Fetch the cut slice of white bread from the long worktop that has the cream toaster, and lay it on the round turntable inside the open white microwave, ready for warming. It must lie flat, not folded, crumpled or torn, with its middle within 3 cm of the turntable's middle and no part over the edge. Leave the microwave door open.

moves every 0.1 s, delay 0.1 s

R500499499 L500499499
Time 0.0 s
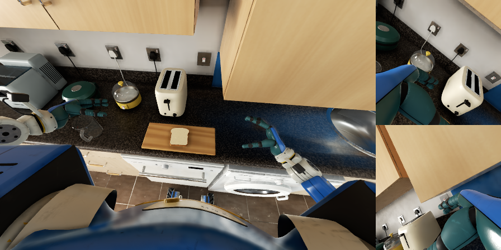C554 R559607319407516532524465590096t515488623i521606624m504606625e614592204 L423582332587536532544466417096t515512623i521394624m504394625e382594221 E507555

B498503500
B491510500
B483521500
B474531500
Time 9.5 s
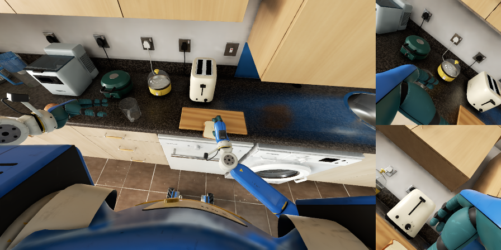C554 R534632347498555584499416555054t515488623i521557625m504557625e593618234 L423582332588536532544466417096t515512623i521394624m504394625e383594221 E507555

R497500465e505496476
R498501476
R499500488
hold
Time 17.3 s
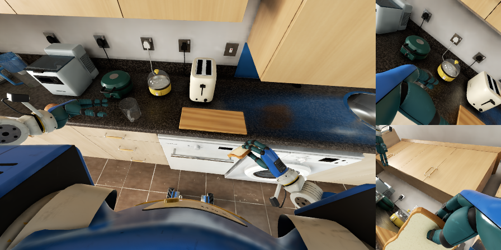C554 R557615305452553570470415544008t515535625i521557625m504557626e632557218 L422582332587536532545466417096t515512623i521394624m504394625e382594221 E507555

E419463
E394452
E389449
E403455
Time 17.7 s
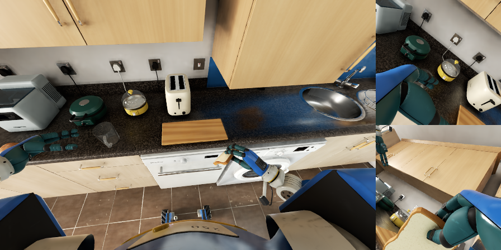C547 R537617316435553554460415534008t515535625i521557625m504557626e632559253 L399584306576536554565466432096t515512623i521394624m504394625e390596189 E492548

E435470
hold
hold
hold
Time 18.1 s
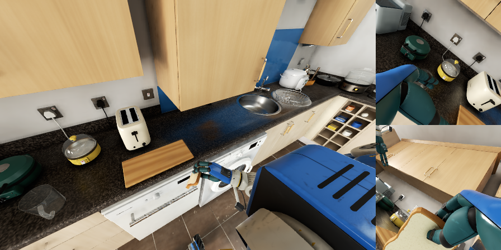C538 R507620322421553530450415519008t515535625i521557625m504557626e618561294 L381587268553536576584466457096t515512623i521394624m504394625e411599154 E472539

hold
hold
hold
hold
B500498497
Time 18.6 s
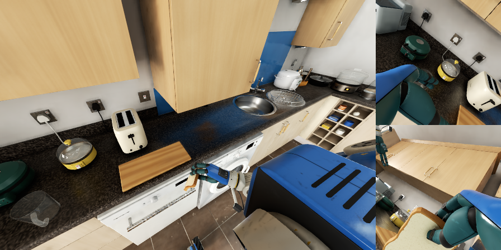C538 R506620322420553528450415518008t515535625i521557625m504557626e617561296 L380587266552536577585466459096t515512623i521394624m504394625e412599152 E471539

B501493489
B501485480
B501478470
B501471461
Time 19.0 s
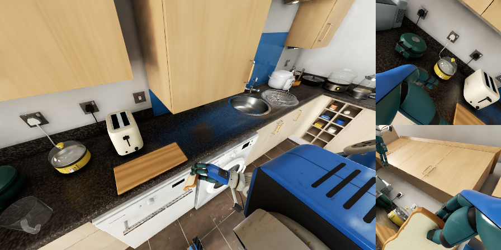C538 R507620323421554529450416518008t515535625i521557625m504557626e618562298 L381588266553536577584466458096t515512623i521394624m504394625e414599152 E471539

B502466453
B502460445
B502454438
B501451433
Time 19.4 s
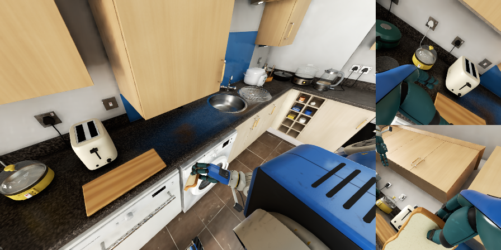C538 R507620323420553528450415518008t515535625i521557625m504557626e615561297 L381587266552536577584466458096t515512623i521394624m504394625e413599150 E471539

B501446426
B501444422
B501442419
B500440417
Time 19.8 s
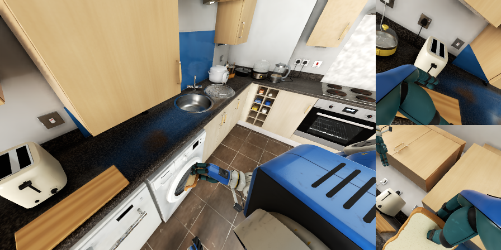C538 R506620322420553528450415518008t515535625i521557625m504557626e613561298 L381587266552536577584466458096t515512623i521394624m504394625e413599148 E471539

B501438415
B501439416
B501440417
B500441419
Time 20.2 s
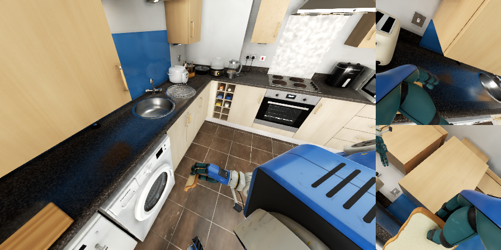C538 R506620322420553528450415519008t515535625i521557625m504557626e612561297 L380587266552536577584466458096t515512623i521394624m504394625e412599147 E471539

B501444423
B501447427
B501451433
B501455439
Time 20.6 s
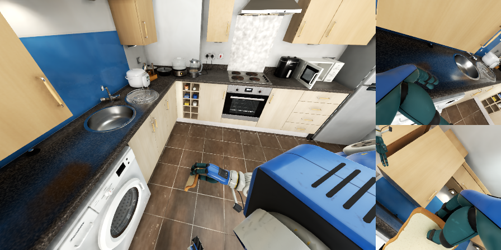C538 R506620322420553528450415519008t515535625i521557625m504557626e612561296 L380587266552537577585466459096t515512623i521394624m504394625e411599148 E471539

B502461445
B502467453
B501473462
B501479471
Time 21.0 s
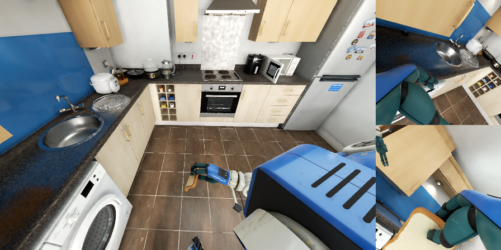C538 R505620322420553528450415519008t515535625i521557625m504557626e613561296 L380587266552537577585466459096t515512623i521394624m504394625e411599149 E471539

B501486480
B501492489
hold
hold
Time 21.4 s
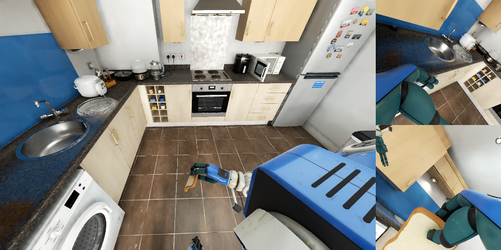C538 R505620322420553528450415518008t515535625i521557625m504557626e615562295 L379587266552537577585466459096t515512623i521394624m504394625e411599151 E471539

hold
hold
hold
hold
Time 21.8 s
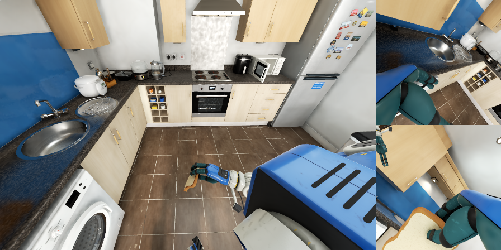C538 R506620322420553529450415518008t515535625i521557625m504557626e617562296 L380587266552536577584466459096t515512623i521394624m504394625e413599153 E471539

hold
hold
hold
hold
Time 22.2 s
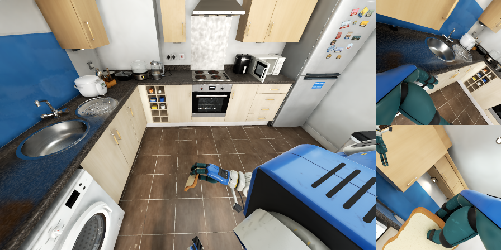C538 R506620322420553528450415518008t515535625i521557625m504557626e617561296 L380587266552536577585466459096t515512623i521394624m504394625e412599152 E471539

B501499500
B502495500
B504490500
B505485500
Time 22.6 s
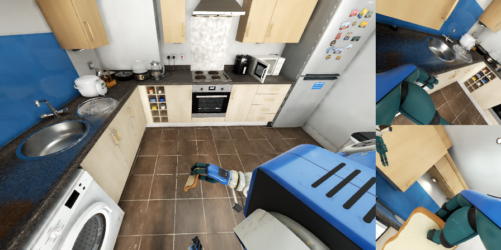C538 R506620323420553529450415518008t515535625i521557625m504557626e618562296 L380587266552536577584466458096t515512623i521394624m504394625e413599153 E471539

B508480500
B510475499
B512471499
B513466499
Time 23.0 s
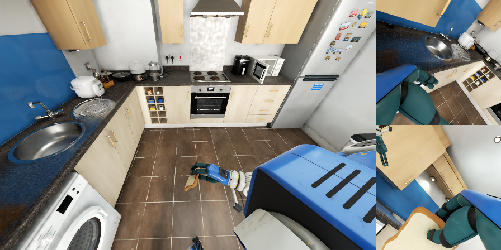C538 R506620323420553529450415518008t515535625i521557625m504557626e617561296 L381587266552536577584466458096t515512623i521394624m504394625e412599152 E471539

B515462500
B517458500
B519454499
B520450499
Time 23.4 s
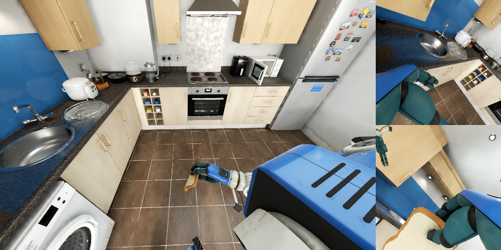C538 R506620323420553529450415518008t515535625i521557625m504557626e616561295 L381587266552536577584466458096t515512623i521394624m504394625e412599151 E471539

B521446499
B522443499
B524441499
B525438499
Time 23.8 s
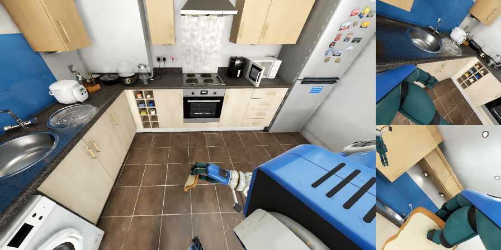C538 R506620323420553529450415518008t515535625i521557625m504557626e616561294 L381587266552536577584466458096t515512623i521394624m504394625e411599150 E471539

B526434499
B526433499
B527432499
B528431499
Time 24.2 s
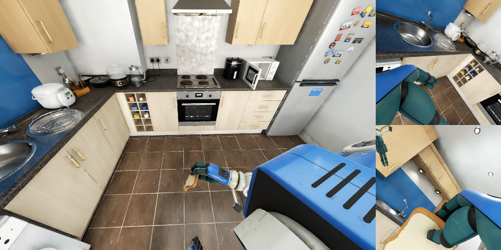C538 R506620322420553529450415518008t515535625i521557625m504557626e615561293 L380587266552536577584466458096t515512623i521394624m504394625e410599150 E471539

B528430499
B528429499
B528429499
B529427499
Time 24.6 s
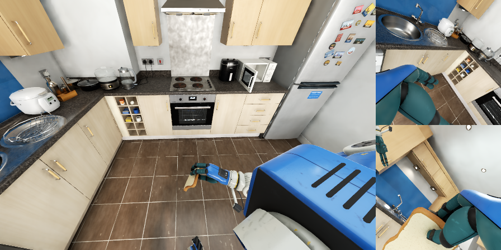C538 R506620322420553528450415518008t515535625i521557625m504557626e614561293 L380587266552536577585466459096t515512623i521394624m504394625e410599149 E471539

B528429499
B528429499
B528431499
B527432498
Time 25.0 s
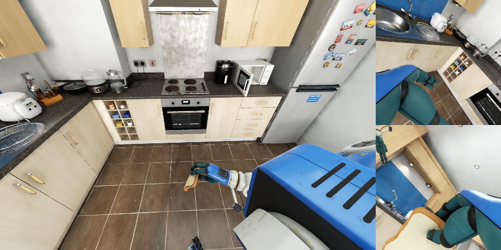C538 R506620322420553528450415518008t515535625i521557625m504557626e614561293 L380587266552536577585466459096t515512623i521394624m504394625e410599149 E471539

B527433498
B526435499
B525438499
B523441499
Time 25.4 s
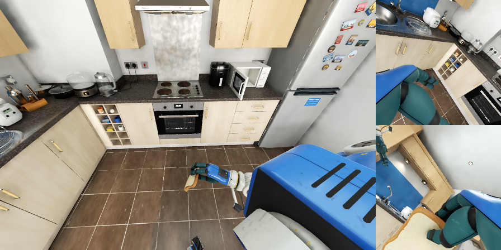C538 R506620322420553528450415518008t515535625i521557625m504557626e614561293 L380587266552536577585466459096t515512623i521394624m504394625e410599149 E471539

B522444499
B521447499
B520450500
B519453500
